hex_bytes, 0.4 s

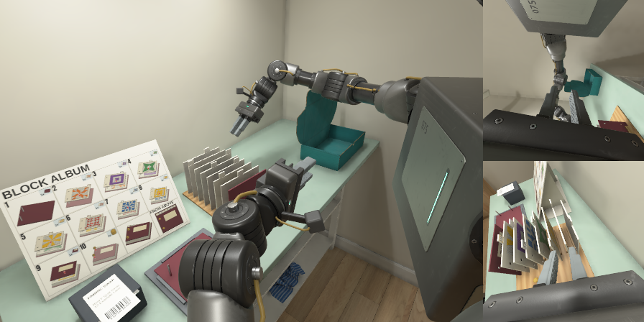R -45 411 951, -61 67 -43, -58 0 82, 22. L 118 284 453, 65 -2 76, -10 99 11, 24. Base. Camera 620, -2 50 87, 100 5 0

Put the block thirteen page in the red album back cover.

93182AA4D92D7936F5CDE71D7BD8179DA74F4DCC83800800800
